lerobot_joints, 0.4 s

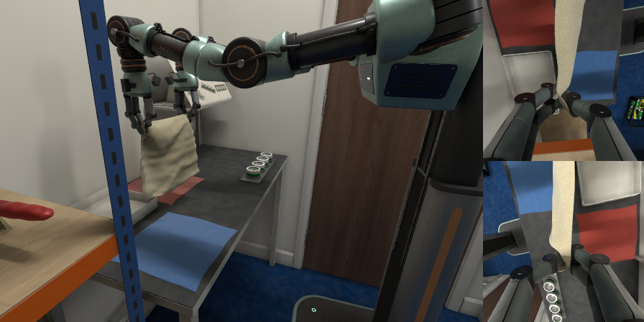R joints 70 -19 34 2 -107 30, 648 -9 1050, -8 13 -99, 98 -19 -11, 0, tips 0 -5 144, 12 1 147, -12 0 147. L joints 69 -5 37 2 -108 -6, 688 169 1050, -3 -7 -100, -98 21 1, 0, tips 0 1 145, 12 -5 147, -12 -1 145. Torso joints 761. Base. Camera 237 770 1216, 26 -90 -34, -96 -28 3
{"right_j1.pos": 69.5, "right_j2.pos": -19.4, "right_j3.pos": 34.4, "right_j4.pos": 1.9, "right_j5.pos": -107.0, "right_j6.pos": 30.2, "right_grip.pos": 0, "right_thumb_x.pos": 0.0, "right_thumb_y.pos": -4.9, "right_thumb_z.pos": 144.1, "right_index_x.pos": 11.5, "right_index_y.pos": 1.4, "right_index_z.pos": 146.5, "right_middle_x.pos": -11.5, "right_middle_y.pos": -0.2, "right_middle_z.pos": 146.8, "left_j1.pos": 69.2, "left_j2.pos": -5.2, "left_j3.pos": 37.3, "left_j4.pos": 2.2, "left_j5.pos": -107.5, "left_j6.pos": -6.4, "left_grip.pos": 0, "left_thumb_x.pos": 0.0, "left_thumb_y.pos": 0.9, "left_thumb_z.pos": 144.9, "left_index_x.pos": 11.5, "left_index_y.pos": -4.7, "left_index_z.pos": 147.1, "left_middle_x.pos": -11.5, "left_middle_y.pos": -0.9, "left_middle_z.pos": 145.2, "t1.pos": 760.6, "forward.pos": 0.0, "left.pos": 0.0, "turn_left.pos": 0.0}

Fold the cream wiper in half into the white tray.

{"right_j1.pos": 68.1, "right_j2.pos": -18.5, "right_j3.pos": 35.8, "right_j4.pos": 3.7, "right_j5.pos": -106.2, "right_j6.pos": 29.9, "right_grip.pos": 0, "right_thumb_x.pos": 0.0, "right_thumb_y.pos": 21.5, "right_thumb_z.pos": 126.8, "right_index_x.pos": 11.5, "right_index_y.pos": -21.9, "right_index_z.pos": 131.7, "right_middle_x.pos": -11.5, "right_middle_y.pos": -23.1, "right_middle_z.pos": 132.3, "left_j1.pos": 70.8, "left_j2.pos": -7.6, "left_j3.pos": 33.2, "left_j4.pos": -4.0, "left_j5.pos": -105.5, "left_j6.pos": -6.3, "left_grip.pos": 0, "left_thumb_x.pos": 0.0, "left_thumb_y.pos": -26.9, "left_thumb_z.pos": 125.2, "left_index_x.pos": 11.5, "left_index_y.pos": 19.9, "left_index_z.pos": 133.1, "left_middle_x.pos": -11.5, "left_middle_y.pos": 19.9, "left_middle_z.pos": 133.0, "t1.pos": 760.6, "forward.pos": 0.2, "left.pos": 0.0, "turn_left.pos": 0.0}
